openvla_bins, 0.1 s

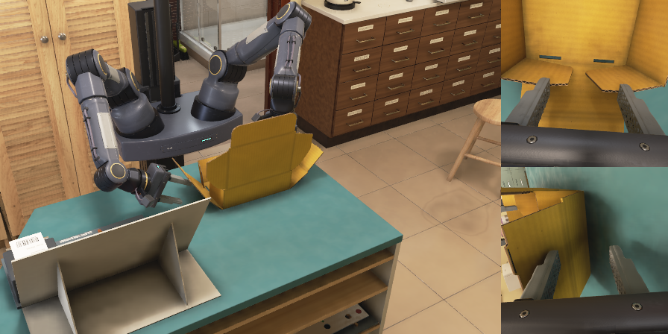R -194 70 1623, 75 21 63, -45 85 27, 52. L 86 -46 1762, -4 81 59, -48 -53 70, 71. Base. Camera 1884, 2 -84 -54

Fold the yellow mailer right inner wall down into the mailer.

131 127 128 128 128 127 131 127 130 127 127 129 128 134 128 128 128
